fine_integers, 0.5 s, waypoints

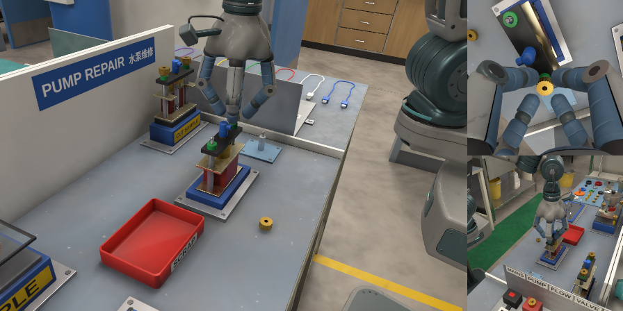R 506 236 151, 0 0 -100, 52 -85 0, 27, tips 0 -23 158, 23 0 157, 0 23 157, -23 0 157. Camera 186 699 408, 47 -70 -54, -80 -60 7
50551,23605,15068,30211,8547,-68,2745,0,-2321,15762,2298,0,15708,0,2324,15721,-2307,0,15744

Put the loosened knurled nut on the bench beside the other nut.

50448,23590,14489,31022,-4590,30,2720,0,-2314,15764,2254,0,15704,0,2278,15716,-2303,0,15754
